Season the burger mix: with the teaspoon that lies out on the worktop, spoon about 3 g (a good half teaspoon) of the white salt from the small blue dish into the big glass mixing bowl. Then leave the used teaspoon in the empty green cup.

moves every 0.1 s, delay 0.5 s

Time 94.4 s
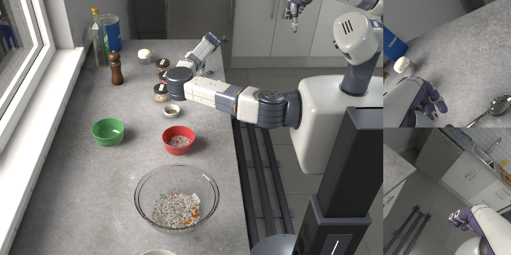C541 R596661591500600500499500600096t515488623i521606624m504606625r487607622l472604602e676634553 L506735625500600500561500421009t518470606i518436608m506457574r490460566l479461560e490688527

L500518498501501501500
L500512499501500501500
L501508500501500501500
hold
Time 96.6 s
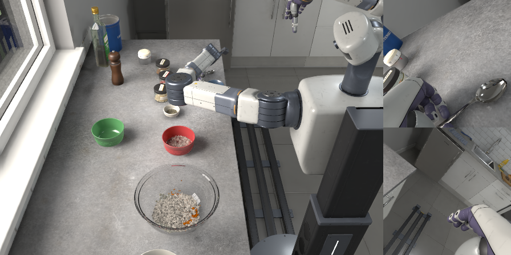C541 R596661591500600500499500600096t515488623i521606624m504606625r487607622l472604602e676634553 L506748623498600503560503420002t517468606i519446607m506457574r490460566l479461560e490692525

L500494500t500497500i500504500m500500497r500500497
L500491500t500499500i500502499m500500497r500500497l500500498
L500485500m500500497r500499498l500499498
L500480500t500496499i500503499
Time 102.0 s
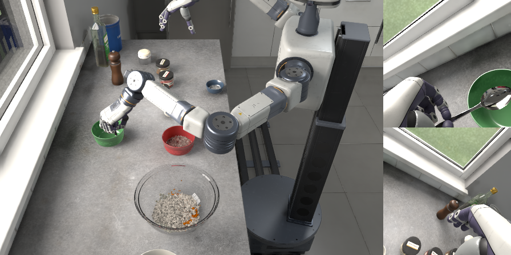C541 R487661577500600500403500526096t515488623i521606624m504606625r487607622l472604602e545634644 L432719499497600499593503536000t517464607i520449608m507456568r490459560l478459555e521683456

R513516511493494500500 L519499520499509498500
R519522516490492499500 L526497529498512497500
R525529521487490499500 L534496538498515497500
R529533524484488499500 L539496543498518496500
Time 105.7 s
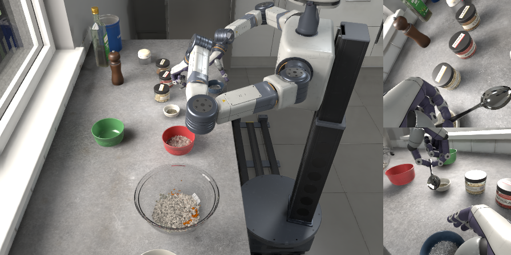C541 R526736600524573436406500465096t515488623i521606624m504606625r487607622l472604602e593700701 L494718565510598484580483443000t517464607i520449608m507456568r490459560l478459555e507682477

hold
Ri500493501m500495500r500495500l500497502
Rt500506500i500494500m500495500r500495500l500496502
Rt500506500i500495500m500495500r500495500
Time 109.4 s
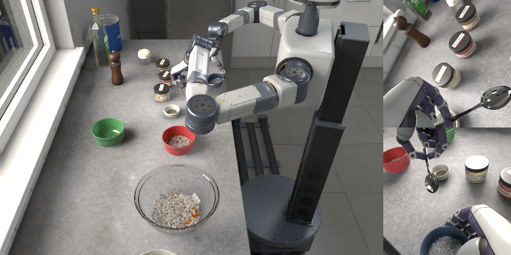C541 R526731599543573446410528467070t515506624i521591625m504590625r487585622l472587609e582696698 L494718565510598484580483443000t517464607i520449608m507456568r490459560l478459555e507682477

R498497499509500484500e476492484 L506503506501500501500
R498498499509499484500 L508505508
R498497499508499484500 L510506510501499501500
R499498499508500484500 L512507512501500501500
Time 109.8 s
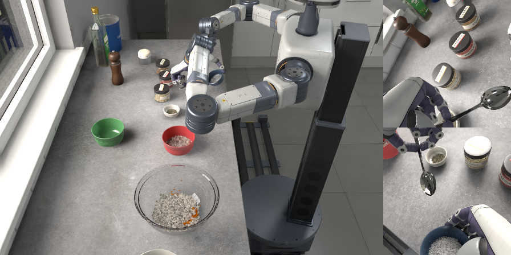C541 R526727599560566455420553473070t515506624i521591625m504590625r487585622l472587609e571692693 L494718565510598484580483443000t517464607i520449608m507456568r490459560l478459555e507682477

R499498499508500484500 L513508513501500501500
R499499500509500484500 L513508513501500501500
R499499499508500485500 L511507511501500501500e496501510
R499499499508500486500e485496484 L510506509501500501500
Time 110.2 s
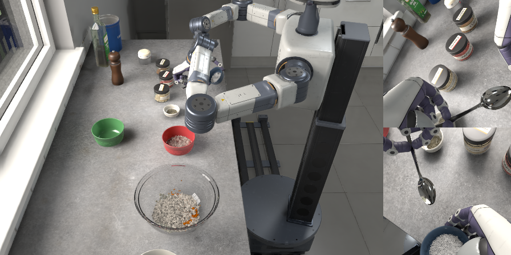C541 R526725599574556463434572480070t515506624i521591625m504590625r487585622l472587609e561688687 L496720568509598485580484443000t517464607i520449608m507456568r490459560l478459555e506682478

R499499499506500490500 L507504507501500501500
R499499500504500493500 L505503505
hold
L501500501
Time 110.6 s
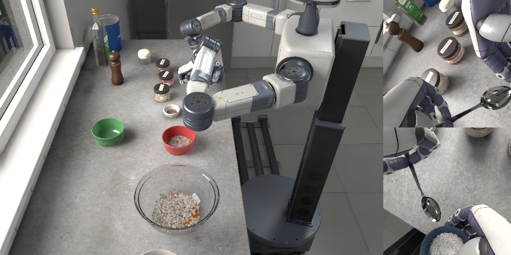C541 R526724599584543468452587489070t515506624i521591625m504590625r487585622l472587609e554687681 L501723573507599486581486443000t517464607i520449608m507456568r490459560l478459555e505684483

R500499500t500523498m501493500r501497500
hold
hold
hold
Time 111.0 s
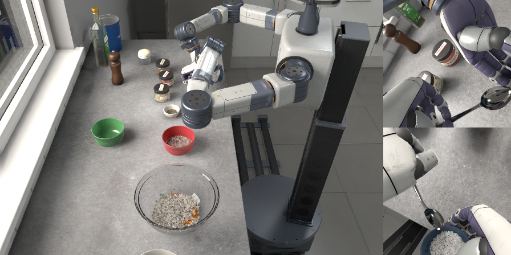C541 R526724599589534470463593495070t515506624i521591625m504590625r487585622l472587609e549686676 L503724575506599487581487443000t517464607i520449608m507456568r490459560l478459555e504684486

hold
hold
hold
L503498502498500506500
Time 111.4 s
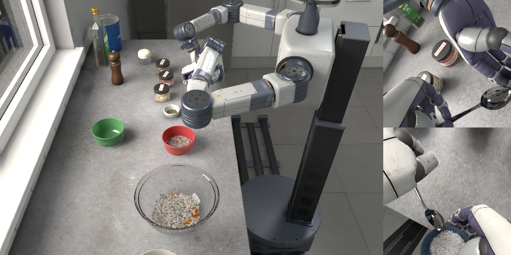C541 R526723599589534470464593495070t515506624i521591625m504591625r488586622l472587609e549686675 L503724575506599487581487443000t517464607i520449608m507456568r490459560l478459555e504684486

L506497505497500511500
L510496508495501516500
L512496510494501517500
L514496511495501516500
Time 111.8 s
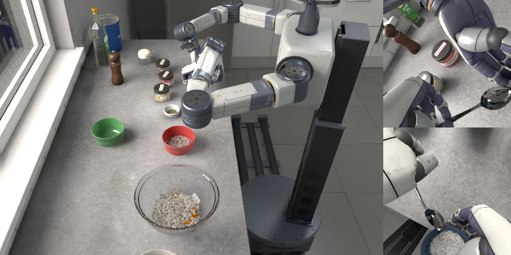C541 R526723599589534470463593495070t515506624i521591625m504591625r488586622l472587609e549686675 L503724575506599487581487442000t517464607i520449608m507456568r490459560l478459555e504684486

Re500500501 L515498512496501512500e494485535
L514500511498500507500e496483527
L511502510499500502500e498487520
L508502508501500497500e499494508
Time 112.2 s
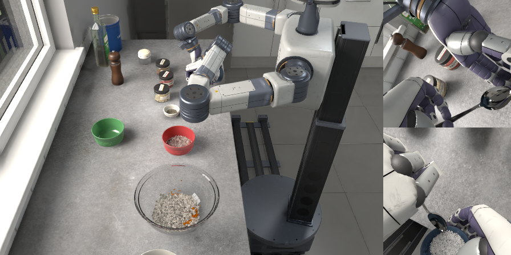C541 R526723599589534470463593495070t515506624i521591625m504591625r488586622l472587609e549686675 L505723577491598483582497442000t517464607i520449608m507456568r490459560l478459555e502682491

L505503505502500493500e500501499
L501504501503499489500e501508490
L498505499504499486500
L497507499505499485500
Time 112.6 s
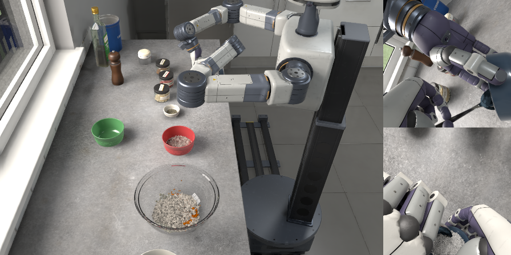C541 R526723599589533470464593495069t515506624i521590625m504591625r488586622l472587609e549686676 L510723581477595478581506442000t517464607i520449608m507456568r490459560l478459555e500677504

L497507499505499485500
L498507499504499485500
L498507500504499485500
Rt502523498 L499507500505500485500e505519485
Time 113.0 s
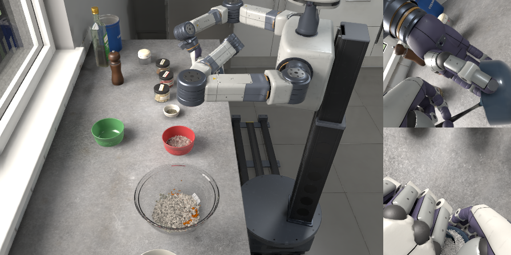C541 R526723599589534470464593495070t515506624i521591625m504591625r488586622l472587609e549686676 L512724583487597481582500442000t517464607i520449608m507456568r490459560l478459555e500677505

L500507500506500485500
L500508500506500485500
L501508500505500485500
L501508501505500484500
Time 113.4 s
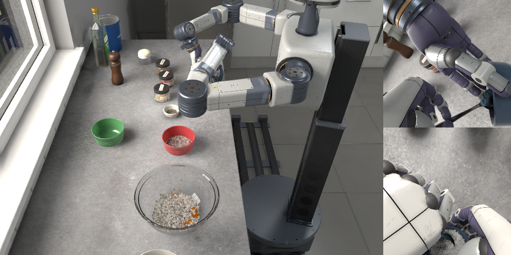C541 R526723599589534470464593495070t515506624i521591625m504591625r488586622l472587609e549685676 L512727583507599486581486443000t517464607i520449608m507456568r490459560l478459555e501682497

L502507501505500485500
L503508501506500485500
L503508502507500486500
L504508502507500486500
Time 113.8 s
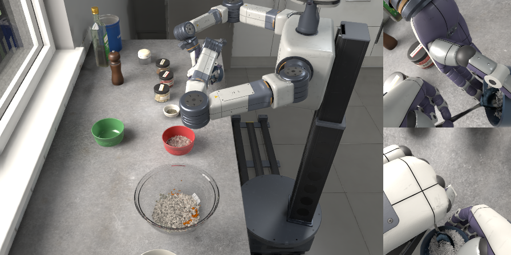C541 R526723599589534470463593495070t515506624i521591625m504591625r488585622l472587609e549685676 L513730583527596493577474442000t517464607i520449608m507456568r490459560l478459555e502689491

L504508502507500486500
L503506502507500487500
L500505500506500490500
L495500497503500495500
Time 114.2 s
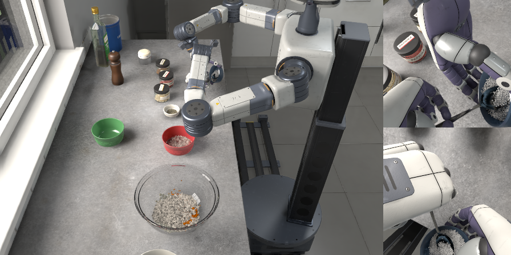C541 R526723599589534470463593495070t515506624i521591625m504591625r488585622l472587609e549685676 L514732584546589500570463439000t517464607i520449608m507456568r490459560l478459555e505694487

L490496494499500501500
L486490492495500508500
L485487492492500514500
L486486493492500516500
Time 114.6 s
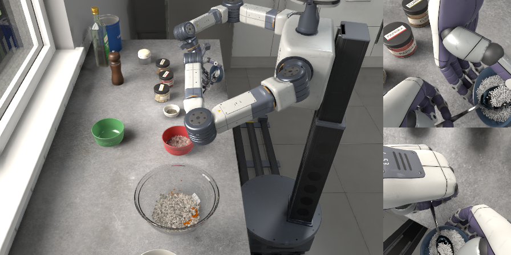C541 R526723599589534470463593495070t515506624i521591625m504591625r488585622l472587609e549685676 L516735585561579507563457435000t517464607i520449608m507456568r490459560l478459555e507700484

L489487494493500514500
L494492496495500508500
hold
hold
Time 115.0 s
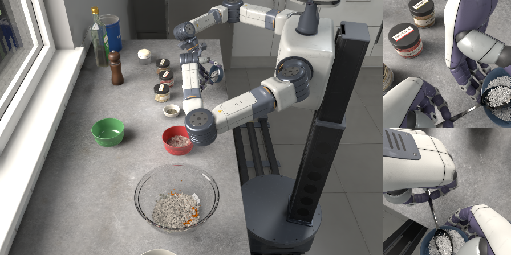C541 R526723599589534470464593495070t515506624i521591625m504591625r488585622l472587609e549685675 L512733583559581506565458437000t517464607i520449608m507456568r490459560l478459555e508700482

hold
hold
hold
L498499498
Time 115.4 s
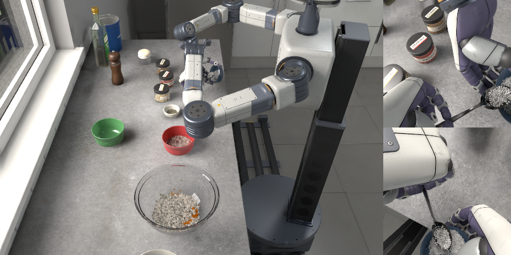C541 R526723599589534470463593495070t515506624i521591625m504591625r488585622l472587609e549685675 L508729580545589499571463440000t517464607i520449608m507456568r490459560l478459555e505693484

L497498496
R500500500499500502500 L494495493
R501500500497500505500 L493493491
R501501500494500511500 L491490488
R502501501492500515500 L491487485500499500500
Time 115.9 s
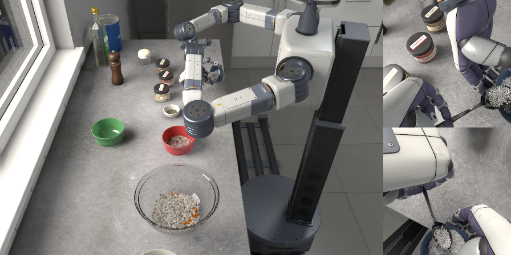C541 R526723599589534470463593495070t515506624i521591625m504591625r488585622l472587609e549685675 L508729580545589498571463440000t517464607i520449608m507456568r490459560l478459555e505693484

R502501501491500518500t500523498 L490485479
R502501501490500519500 L491485473500498500500
R502501500490500520500 L492486466500497501500
R502502501490500519500 L494488461500496500500
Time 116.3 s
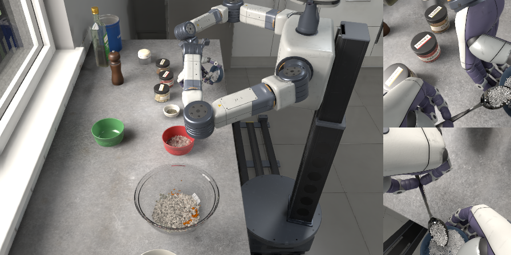C541 R526724599588536470461592494070t515506624i521591625m504591625r488585622l472587609e549685676 L506728578545589498571463440000t517464607i520449608m507456568r490459560l478459555e506692482

R502503501490500519500 L495491455500495500500
R502504501489500519500 L496495451500495500500
R502506501489500520500 L497497448499494500500
R503507501489500519500 L498498447499494500500
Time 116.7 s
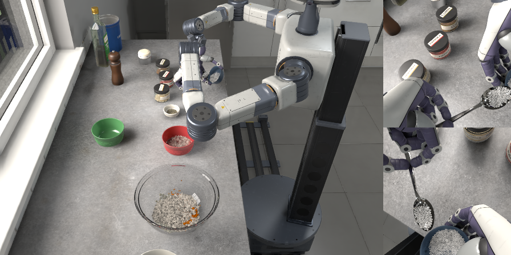C541 R526725599579551465441579484070t515506624i521591625m504591625r488586622l472587609e557687684 L502722571545589499572463441000t517464607i520449608m507456568r490459560l478459555e508690475

R503509501490500519500 L497498447499494500500
R502510502490500519500 L497498446500494500500
R502510502490500520500 L497498446500494500500
R502510502490500519500 L497499447500494500500
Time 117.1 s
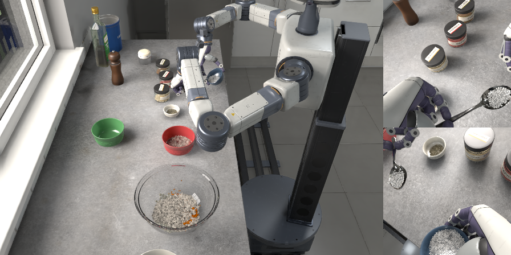C541 R526726599564564457423559474070t515506624i521591625m504591625r488586622l472587609e567690691 L500719554545590502576464446000t517464607i520449608m507456568r490459560l478459555e517688461

R503511501490500517500 L497499447499494500500
R502511501491500515500 L497499447499493500500
R501511501494500510500 L497498447499493501500
R501511500497500506500 L498498447500494501500
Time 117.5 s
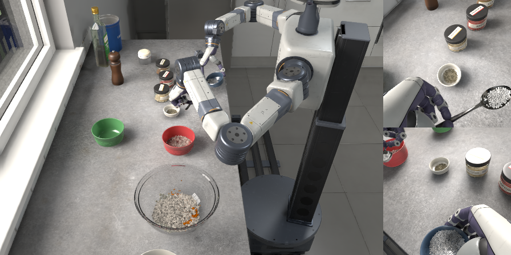C541 R526730599546572448411532467070t515506624i521591625m504591625r488586622l472587609e579695697 L499718533544590505580464452000t517464607i520449608m507456568r490459560l478459555e532685446

R500509500 L498498447500494500500e538490487
R500507500t501518499i499489500m500494499r500498500e500500501 L498499447500494500500e534494491
Rt500506500i500496500m500498500r500499500 L497498447499494500500
Rt500499500i500501500m500501500r500501500l500501500 L497498448499494500500
